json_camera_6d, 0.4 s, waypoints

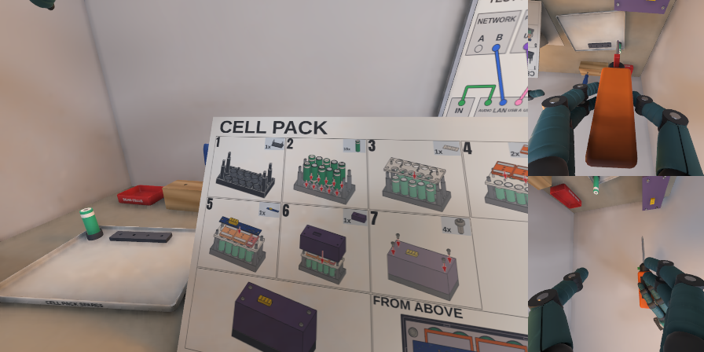R -222 -149 117, -81 26 53, -43 36 -83, 79, tips 0 -49 146, 12 47 147, -12 47 147. L -404 -188 91, 10 58 81, -99 -5 16, 35, tips 0 25 145, 12 -27 146, -12 -27 146. Base. Head -7 19. Camera 266, 0 -95 -32
{"right": {"position": [-0.222, -0.149, 0.117], "rotation": [0.403, 0.898, 0.177, -0.429, 0.356, -0.830], "gripper": 0.079, "thumb": [0.000, -0.049, 0.146], "index": [0.012, 0.047, 0.147], "middle": [-0.012, 0.047, 0.147]}, "left": {"position": [-0.404, -0.188, 0.091], "rotation": [-0.134, 0.812, -0.568, -0.986, -0.054, 0.156], "gripper": 0.035, "thumb": [0.000, 0.025, 0.145], "index": [0.012, -0.027, 0.146], "middle": [-0.012, -0.027, 0.146]}, "base": [0.000, 0.000, 0.000], "head": [-0.120, 0.325]}

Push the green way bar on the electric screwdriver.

{"right": {"position": [-0.321, -0.155, 0.097], "rotation": [0.151, 0.921, 0.358, -0.212, 0.384, -0.899], "gripper": 0.079, "thumb": [0.000, -0.049, 0.145], "index": [0.012, 0.047, 0.147], "middle": [-0.012, 0.047, 0.147]}, "left": {"position": [-0.404, -0.189, 0.090], "rotation": [-0.135, 0.812, -0.568, -0.986, -0.054, 0.156], "gripper": 0.021, "thumb": [0.000, -0.004, 0.132], "index": [0.012, -0.002, 0.138], "middle": [-0.012, -0.001, 0.138]}, "base": [0.000, 0.000, 0.000], "head": [-0.120, 0.325]}
